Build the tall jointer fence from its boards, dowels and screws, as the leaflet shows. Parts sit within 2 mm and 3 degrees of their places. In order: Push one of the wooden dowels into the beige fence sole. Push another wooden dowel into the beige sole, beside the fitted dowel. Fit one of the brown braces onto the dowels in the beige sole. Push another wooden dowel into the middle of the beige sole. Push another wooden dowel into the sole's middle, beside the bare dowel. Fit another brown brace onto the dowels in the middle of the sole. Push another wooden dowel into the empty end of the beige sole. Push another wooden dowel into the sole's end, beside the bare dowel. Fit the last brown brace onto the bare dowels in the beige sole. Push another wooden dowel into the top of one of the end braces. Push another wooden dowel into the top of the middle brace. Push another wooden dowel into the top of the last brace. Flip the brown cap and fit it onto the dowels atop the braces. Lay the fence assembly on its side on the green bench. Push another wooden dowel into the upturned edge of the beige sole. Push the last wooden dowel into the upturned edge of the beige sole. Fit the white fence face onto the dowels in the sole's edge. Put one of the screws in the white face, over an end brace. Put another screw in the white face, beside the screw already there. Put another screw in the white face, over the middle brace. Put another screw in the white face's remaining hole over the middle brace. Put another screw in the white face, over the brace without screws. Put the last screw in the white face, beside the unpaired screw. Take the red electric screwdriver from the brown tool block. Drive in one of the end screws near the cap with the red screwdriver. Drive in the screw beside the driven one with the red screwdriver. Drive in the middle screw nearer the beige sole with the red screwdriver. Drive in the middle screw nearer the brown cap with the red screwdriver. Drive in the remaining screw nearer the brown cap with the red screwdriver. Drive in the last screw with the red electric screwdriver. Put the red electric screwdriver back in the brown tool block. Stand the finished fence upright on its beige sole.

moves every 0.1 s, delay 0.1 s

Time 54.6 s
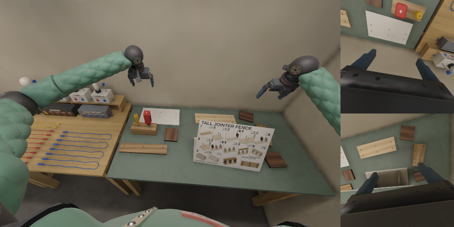C548 R638618390502597525600500494110e677611265 L457619420501597526400500506110e352584336

hold
hold
R503506499499500500492
R508516501498500500476
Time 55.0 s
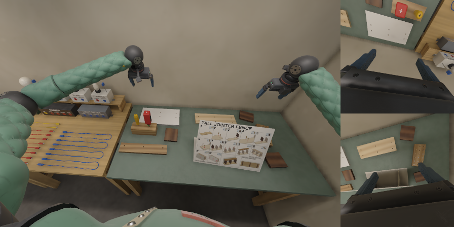C548 R638618389502597525600500494110e677611264 L457619419501597525400500506110e352584335

R514528503497500500500
R519537504496500500460
R524547506495500500477
R529555507495500500474
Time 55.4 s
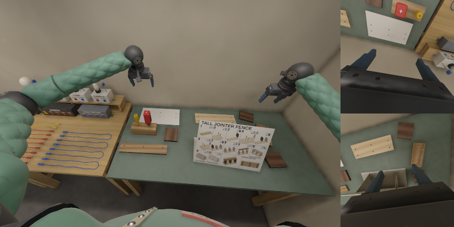C548 R645632392501598520600500494063e676614263 L458619419501597526400500506110e352584335

R531559507495500500500
R531559507494500500480
R531561507494500500500
R531560507494500500500
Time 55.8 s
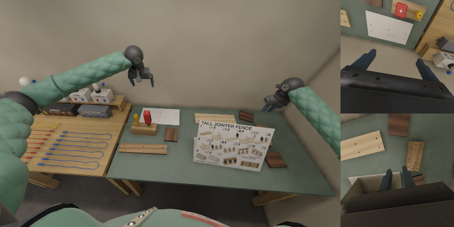C548 R658657395500599511600500494022e673619264 L457619419501597526400500506110e352584335

R531560507494500500500
R531559508494500500500
R526554506495500499500
R519545504496500499500
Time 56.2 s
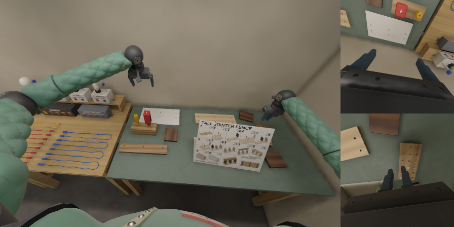C548 R670680398500600503600501494022e668623269 L457619419501597526400500506110e352584335

R510534502
R504524501
R500511499
R499502499
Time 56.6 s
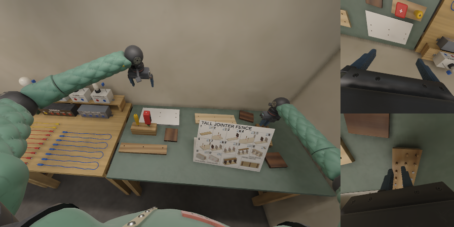C548 R675697399500600499600500494022e663627273 L457619419501597526400500506110e352584335

hold
R499498499
hold
hold
hold
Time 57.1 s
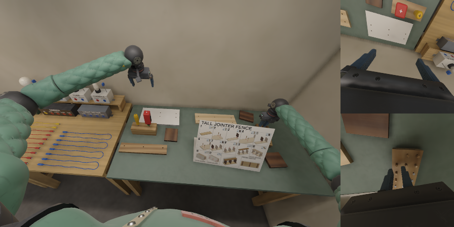C548 R676698400500600499600500494022e663628273 L457619419501597526400500506110e352584335

R500497499
hold
hold
hold
R499504500
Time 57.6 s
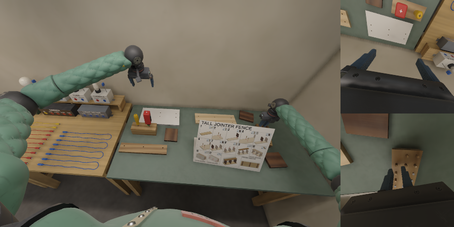C548 R676698400500600499600500494022e663628273 L457619419501597526400500506110e352584335

R499509501
R498511501
R498510500
R499510499
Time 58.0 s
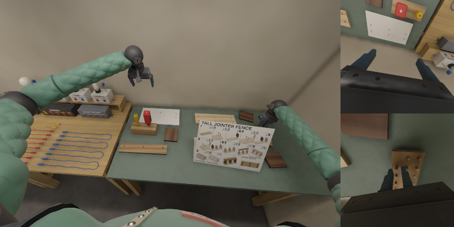C548 R676702400500600499600500494022e661629275 L457619419501597526400500506110e352584335

R499508499
R499504499
hold
hold
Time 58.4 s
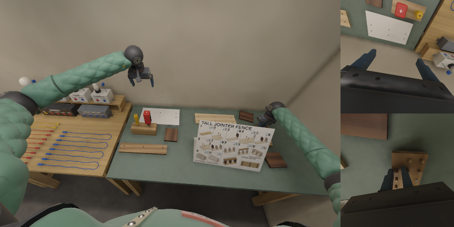C548 R676705400500600500600500494022e660630275 L457619419501597526400500506110e352584335

R500498498500500500478
hold
R499498499
hold
hold
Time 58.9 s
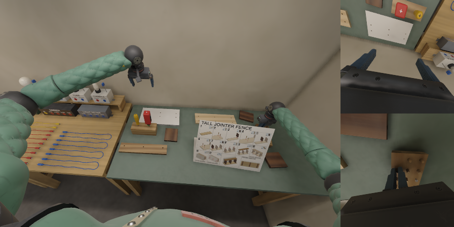C548 R676705400500600499600500494006e660630275 L457619419501597526400500506110e352584335

hold
hold
hold
hold
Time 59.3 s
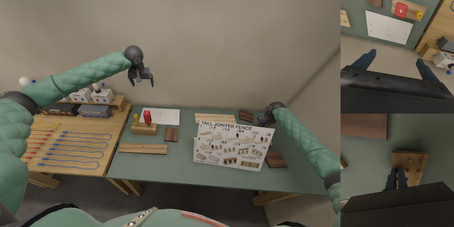C548 R676705400500600499600500494006e660630275 L457619419501597526400500506110e352584335

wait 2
R499491499
R499484499
R500479499
R499479499
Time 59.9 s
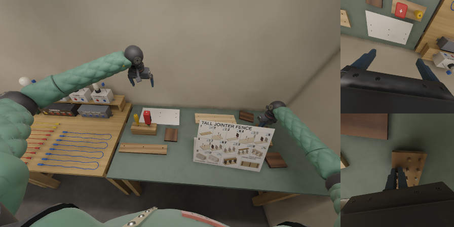C548 R676703400500600499600500494006e661629275 L457619419501597526400500506110e352584335

R499480499
R499483499
R499489499
hold
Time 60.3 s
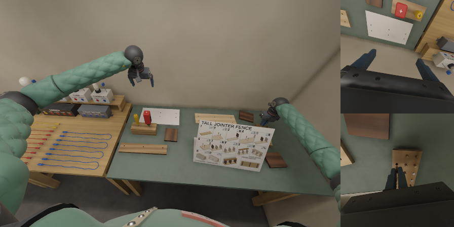C548 R676695400500600500600500494006e663627274 L457619419501597526400500506110e352584335

hold
hold
R499497499e503490510
Re509480510
Re511475511
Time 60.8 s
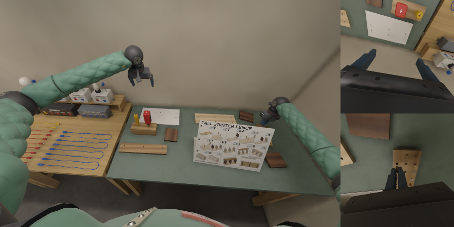C548 R676695400501600499600499494006e666622274 L457619419501597526400500506110e352584335

Re509477512
Re508478513
Re506480513
Re505480514
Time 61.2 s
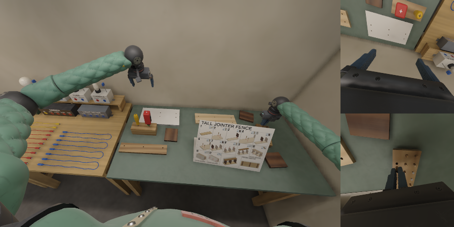C548 R676695400500600499600500494006e671614275 L457619419501597526400500506110e352584335

Re503480514
Re502482515
Re501482515
Re501482516
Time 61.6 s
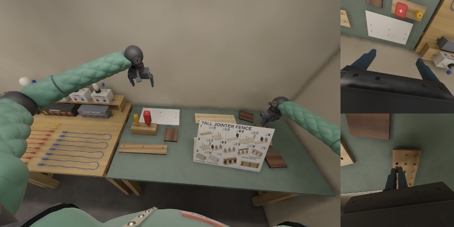C548 R676695400500600499600500494006e675605277 L457619419501597526400500506110e352584335

Re500483516
Re499485516
Re498485516
Re497485517
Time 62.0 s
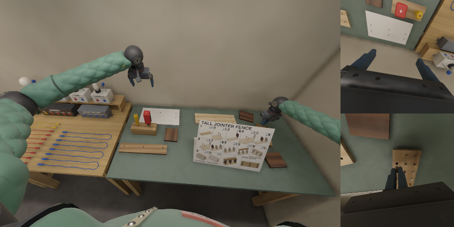C548 R676694400500600500600500494006e678595280 L457619419501597526400500506110e352584335

Re497485518
Re496486518
Re496485517
Re495485518
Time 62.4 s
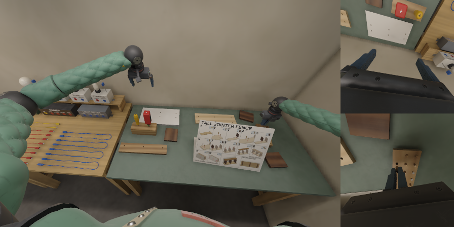C548 R676695400500600499600500494006e679587284 L457619419501597525400500506110e352584335

Re494486520
Re494486518
Re493487520
Re493490517
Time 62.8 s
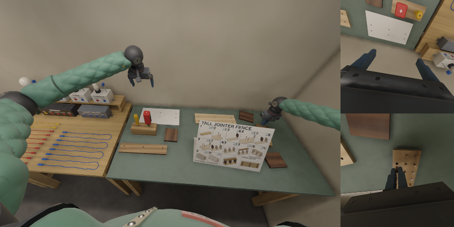C548 R676694400500600500600500494006e679577289 L457619419501597526400500506110e352584335

R499497499
hold
hold
R492498500
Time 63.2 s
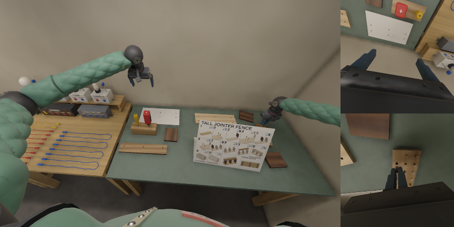C548 R676694400500600499600500494006e679575290 L457619419501597526400500506110e352584335

R483498502
R472498504e490503517
R463498506e488503520
R452498508e486505523
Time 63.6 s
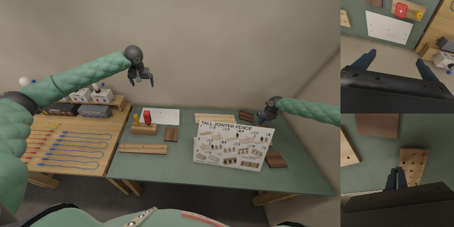C548 R666695402500600500600500494006e677574292 L457619419501597526400500506110e352584335

R442498510e483507527
R439498511e481507529
R435498512e478508532
R435498511e477509531
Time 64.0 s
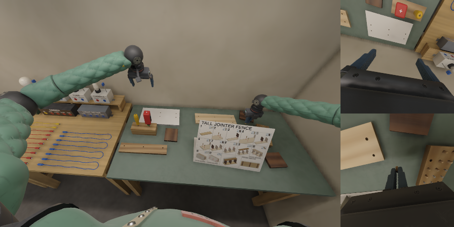C548 R645695406500600500600500494006e674575298 L457619419501597526400500506110e352584335

R434498511e475509532
R435498511e473509533
R433499511e470509535
R435499511e468510535
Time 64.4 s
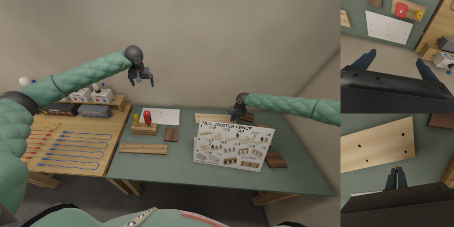C548 R614695412500600500600500494006e664577312 L458619419501597526400500506110e352584335

R435498511e466511535
R435498511e464512534
R434498511e461512535
R437499511e459511534
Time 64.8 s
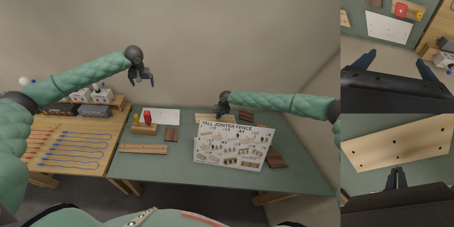C548 R588695417500600499600500494006e652580324 L458619419501597526400500506110e353584334

R438499511e458510533
R444500510501500501500e460512529
R455503507e464513524
R471508504e470514518
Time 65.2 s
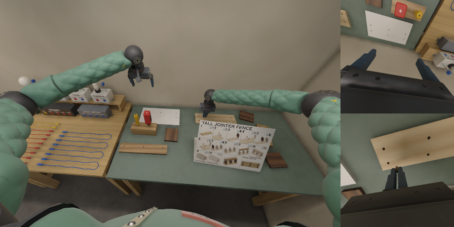C548 R567695421500600500600500494006e642581333 L458619418502597525400500506110e353584334

R486513501e478515511
R497510499500500500500e485514506
R500503499
hold
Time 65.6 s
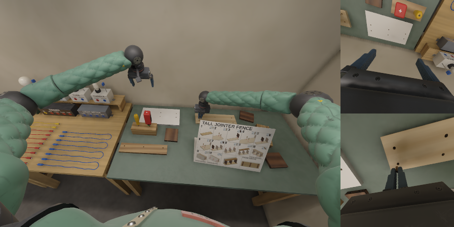C548 R561700422500600500600500494006e635585336 L458619418502597526400500506110e353584334

hold
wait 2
R502499499
hold
hold
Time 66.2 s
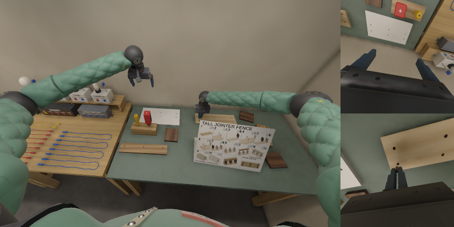C548 R561700422500600500600500494006e635585336 L458619418502597526400500506110e353584334

hold
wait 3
R501504499
R502510499
R502511498
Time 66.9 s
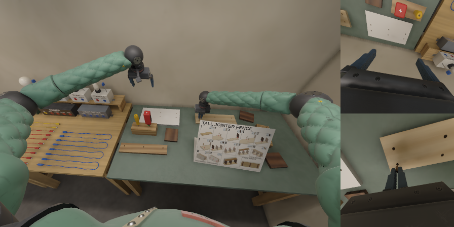C548 R561701422500600500600500494006e635586336 L458619418502597526400500506110e353584334

R501509498
R501508499
R501506499
R500503499
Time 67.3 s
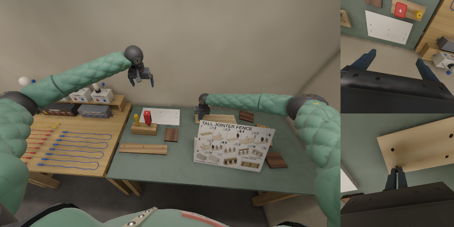C548 R561706422500600500600500494006e634589336 L458619418502597526400500506110e353584334

hold
hold
R501504499
R501506499501500500510
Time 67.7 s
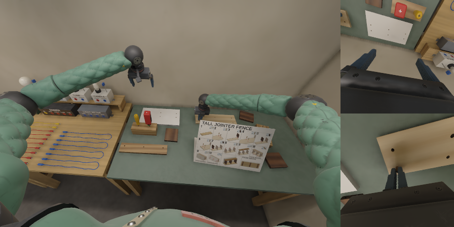C548 R562706422500600500600500494006e634589337 L458619419502597526400500506110e353584335

R501506499501500500507
hold
hold
R500497499
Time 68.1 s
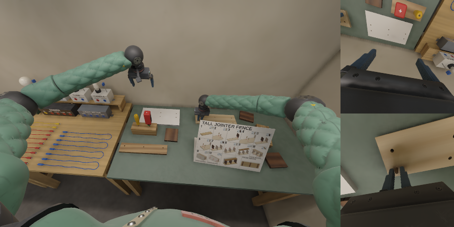C548 R562708422500600500600500494013e633590336 L458619419502597525400500506110e353584335

R500492498
R500487498
R501485498
R501487499
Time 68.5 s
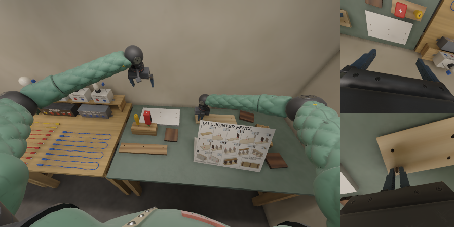C548 R561706422500600500600500494013e634589336 L458619418502597526400500506110e353584334

R501492500
Re491501506
hold
R501498499500500500487
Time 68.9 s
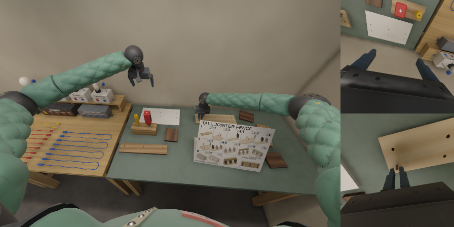C548 R561703422500600500600500494013e635587336 L458619419502597526400500506110e353584334

hold
hold
hold
R500500499
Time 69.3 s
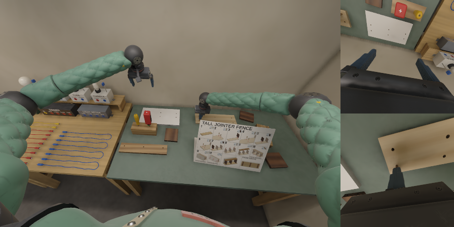C548 R562703422500600500600500494000e635586336 L458619418502597526400500506110e353584334

R500505499
R500511499
R501514498
R501515499
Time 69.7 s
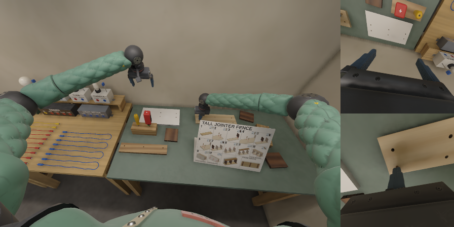C548 R562705422500600500600500494000e634588337 L458619419502597526400500506110e353584334

R501516499
hold
hold
hold
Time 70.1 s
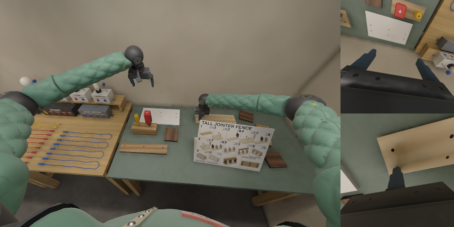C548 R562706424500600501600500494000e633590338 L458619420502597526400500506110e354584336

R501503498
R503493498500500500510
R515484495500500500506e510492495
R531476490501500500508e521486490
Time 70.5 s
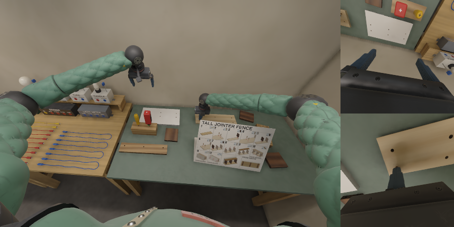C548 R562704422500600500600500494003e634589336 L458619419502597525400500506110e354584335

R550479484e530486482
R559488480e531493477
R566492481500500500505e531495474
R564494483499500500508e528497474 L501500500
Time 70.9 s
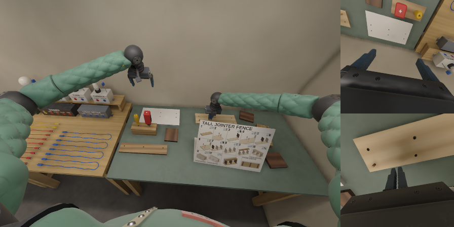C548 R583698416500600501600500494010e648582327 L458618418502597526400500506110e353584334

R565495484e527496473
R564495483500500500504e525496474
R564493482500500500500e524495473
R564492481500500500504e522497473
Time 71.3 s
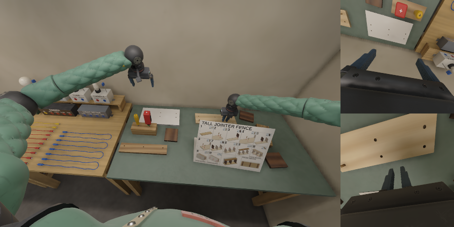C548 R614696408500600500600500494018e666577309 L458619419501597525400500506110e352584334

R563492482e519496475
R566493481e517496477
R563493482e514496480
R564493482
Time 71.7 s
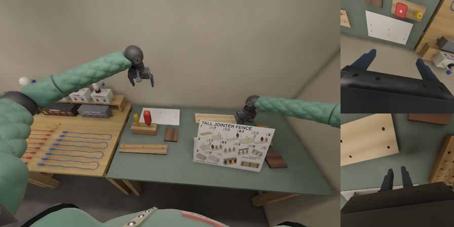C548 R637694402500600500600500494022e673574300 L458619419501597526400500506110e352584335

R564493483
R560494483
R555499484e505501490
R542504488
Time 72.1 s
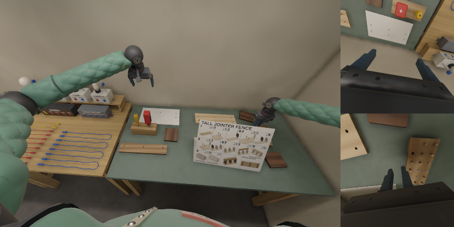C548 R664692395500600500600500494022e681572287 L457619419501597526400500506110e352584335

R526510493
R512515495
R500511498
R499503499
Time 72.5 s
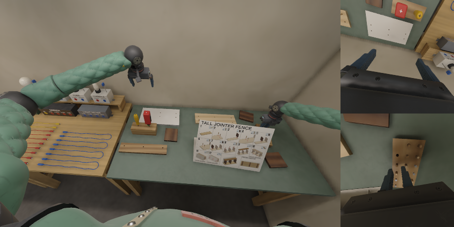C548 R673698393500600500600500494022e681574285 L457619419501597525400500506110e352584335

hold
hold
hold
hold
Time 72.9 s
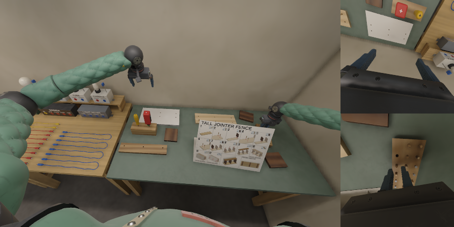C548 R673698393500600500600500494022e681574285 L457619419501597526400500506110e352584335

R498498499
R497498499
hold
hold
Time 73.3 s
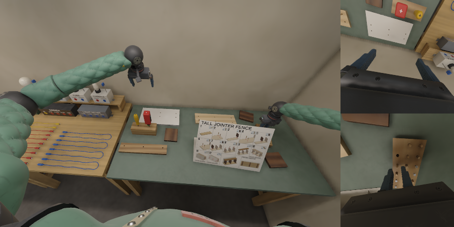C548 R673698393500600500600500494022e681574285 L457619419501597526400500506110e352584335

hold
R499503500
R498509500
R498512500
R498511499
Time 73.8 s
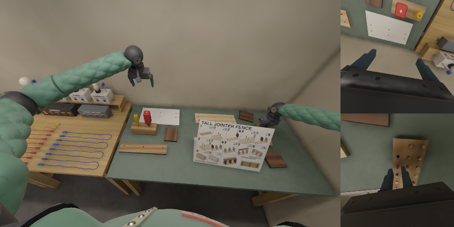C548 R673701393500600500600500494022e680576286 L457619419501597526400500506110e352584335

R499510499
R499507499
R499503499
hold
